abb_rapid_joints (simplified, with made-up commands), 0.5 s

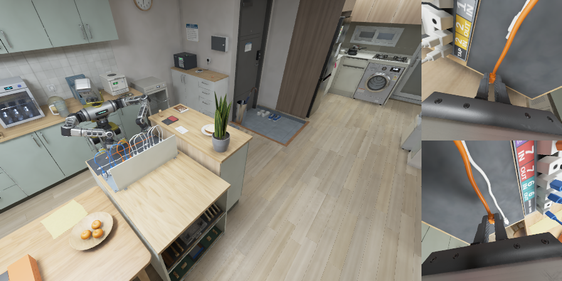R joints 102 26 -113 94 -93 90 -9, 473 -178 67, 6 -37 -93, 96 -23 15, 13. L joints 106 36 -120 94 -96 84 -21, 495 260 67, 10 38 -92, -97 -18 -17, 13. Torso joints 347. Base. Camera 1972 -505 1151, -53 60 -60, 75 66 0
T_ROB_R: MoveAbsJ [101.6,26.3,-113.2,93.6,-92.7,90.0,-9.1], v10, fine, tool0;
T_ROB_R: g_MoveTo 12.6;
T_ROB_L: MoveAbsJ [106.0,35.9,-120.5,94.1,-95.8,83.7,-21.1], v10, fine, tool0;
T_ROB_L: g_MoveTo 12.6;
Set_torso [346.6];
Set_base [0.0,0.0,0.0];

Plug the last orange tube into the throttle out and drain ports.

T_ROB_R: MoveAbsJ [103.4,38.4,-109.1,102.3,-95.8,80.9,1.4], v100, fine, tool0;
T_ROB_R: g_MoveTo 0.5;
T_ROB_L: MoveAbsJ [107.6,44.1,-115.8,100.8,-97.4,76.0,-6.2], v80, fine, tool0;
T_ROB_L: g_MoveTo 0.0;
Set_base [-0.1,0.0,0.0];
